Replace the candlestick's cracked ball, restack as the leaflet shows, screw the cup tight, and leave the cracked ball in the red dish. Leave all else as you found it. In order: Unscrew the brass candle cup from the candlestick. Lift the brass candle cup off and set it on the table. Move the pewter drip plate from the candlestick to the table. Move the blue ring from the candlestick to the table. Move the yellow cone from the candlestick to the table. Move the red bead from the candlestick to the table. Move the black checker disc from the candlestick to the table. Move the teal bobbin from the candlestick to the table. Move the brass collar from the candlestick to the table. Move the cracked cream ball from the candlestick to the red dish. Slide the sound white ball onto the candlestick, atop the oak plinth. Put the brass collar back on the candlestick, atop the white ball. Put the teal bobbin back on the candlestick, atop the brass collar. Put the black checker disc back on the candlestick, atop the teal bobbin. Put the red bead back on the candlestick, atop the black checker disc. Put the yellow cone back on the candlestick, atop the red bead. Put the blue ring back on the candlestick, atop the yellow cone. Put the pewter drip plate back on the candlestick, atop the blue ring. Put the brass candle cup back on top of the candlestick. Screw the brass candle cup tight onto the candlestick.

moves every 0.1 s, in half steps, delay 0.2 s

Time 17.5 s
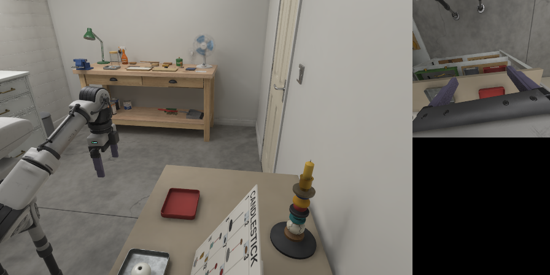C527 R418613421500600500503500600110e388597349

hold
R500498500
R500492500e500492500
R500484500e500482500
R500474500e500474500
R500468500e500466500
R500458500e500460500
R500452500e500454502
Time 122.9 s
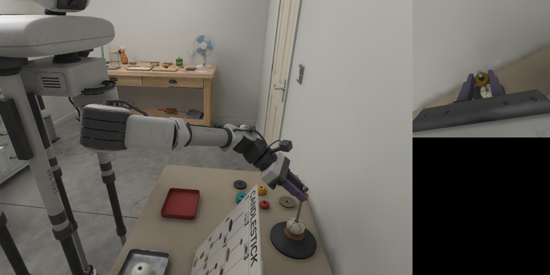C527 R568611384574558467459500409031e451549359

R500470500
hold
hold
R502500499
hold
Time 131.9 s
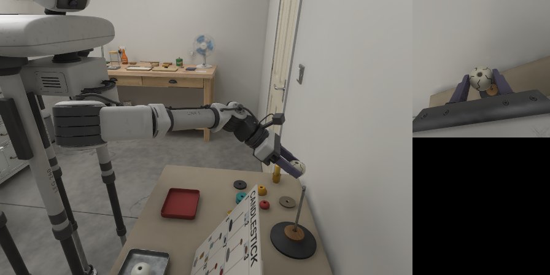C527 R562594392579558481476500403050e441546356

R453488552500464500500e449524480
R453488552503464501500e452510487
R453484552500464500500
R455484553500464500500
R456488550500466500500
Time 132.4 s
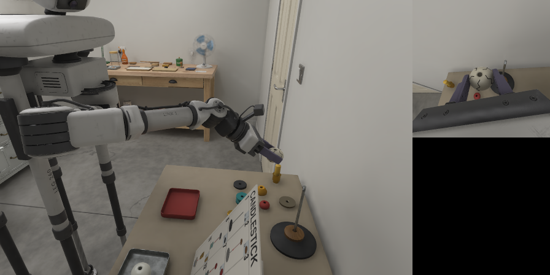C527 R550591405581558506507501400050e429548352

R463490542501472502500
R471492531500478500500
R484496517
hold
R500500500
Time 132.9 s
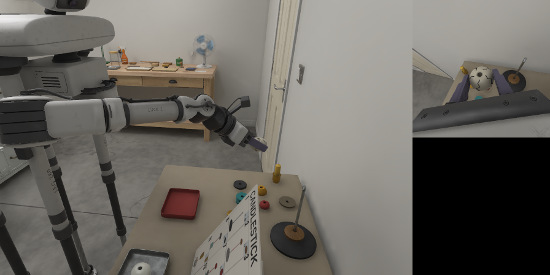C527 R540588416578557525531500405050e420543352

R500500500500498500500
hold
hold
hold
B497500500
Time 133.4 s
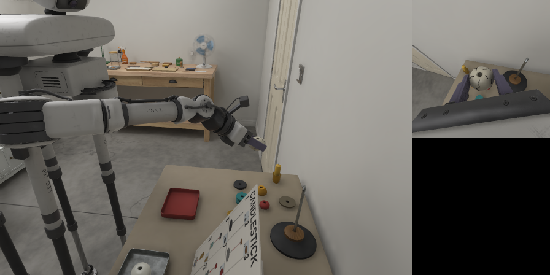C527 R540588416577557527532500405050e419543352

B488500500
B474500500
B460500500
B449500499
B440500499
B435500499
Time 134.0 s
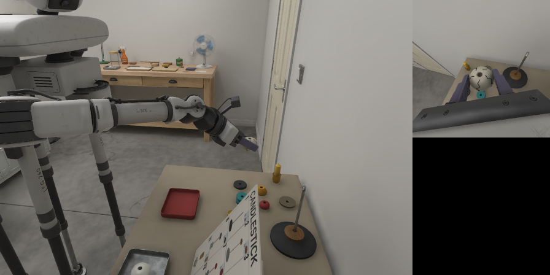C527 R532588417577558527532500405050e410543353

B433500500
B434500499
B438500499
B446500499
B456500500
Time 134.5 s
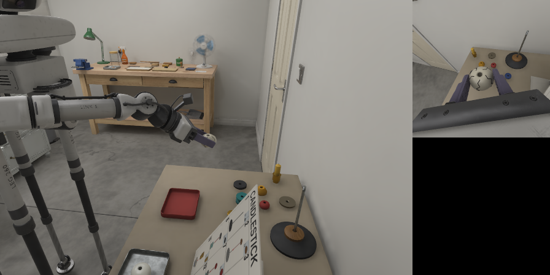C527 R499588421578557526532500405050e378543358

B468500500
B482500500
hold
hold
hold
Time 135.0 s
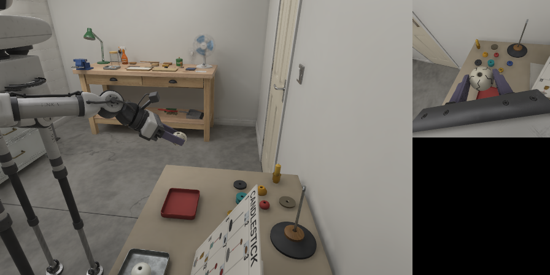C527 R478587424578557526532500405050e358543361

hold
hold
hold
hold
R498520501
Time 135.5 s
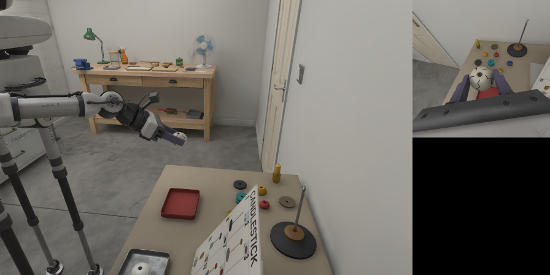C527 R479588424578557526532500405050e358543361

R496542500
R496568500
R496586500
R494596501
R493600499
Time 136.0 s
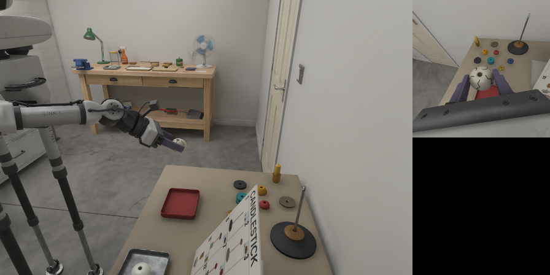C527 R478595424578557526532500405050e359549359

R493600499
R493600499
R493600499501500502500
R493594499e495588503
R494578501
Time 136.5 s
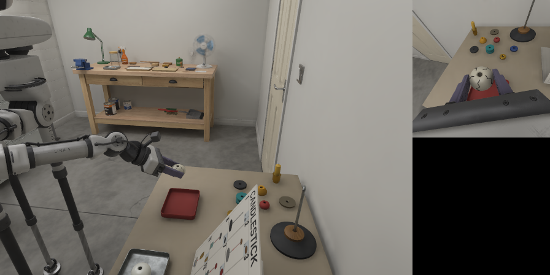C527 R477620424578557527532500405050e360571356

R496558500
R497530499
R499510498500498500500
hold
hold
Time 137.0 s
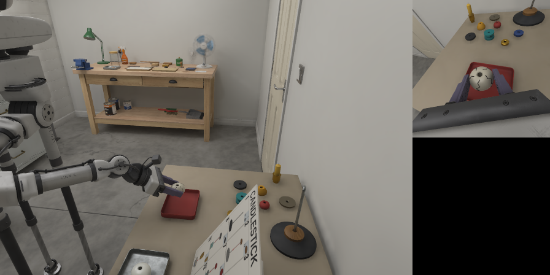C527 R476637424577557527532501405050e359587356

hold
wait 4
R511514499
R520530499
R518548500
R512552501
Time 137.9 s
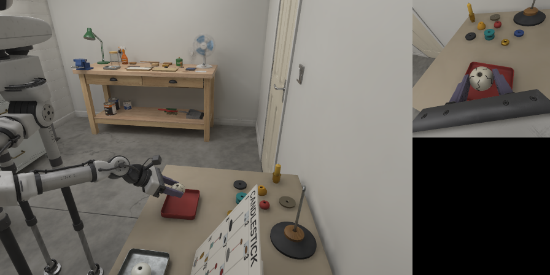C527 R477638424577557528533501406050e359586356

R504544500
R502530499500502500518
R499516498
hold
hold
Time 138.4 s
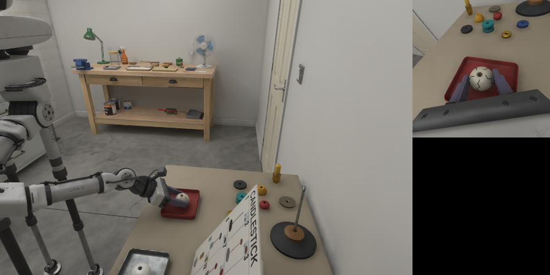C527 R480649424577557527532501405050e362595358

hold
hold
R495480498e494488497
R488458495500500500504e485474492
R478434480500504500500e471454488
R469424467500510500500e457444487
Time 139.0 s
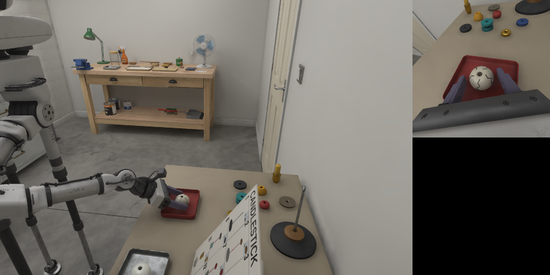C527 R479648424578557527532501405068e361595358

R460424446500518500500
R455434433500524500500
R456448417500528500500
R457460407500530500500e419482505
R461478401500532500500
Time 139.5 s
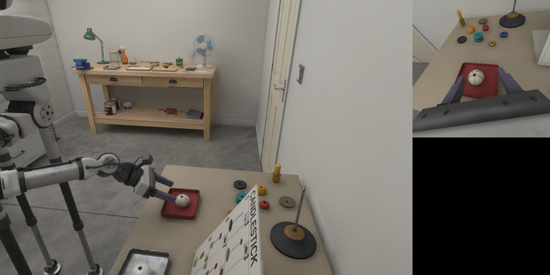C527 R471631413580557518521501402072e348583356

R465494396500534500500
R471514395500534500500
R476528395500532500500e454538515
R481538397500532500500
R484544398499530498500
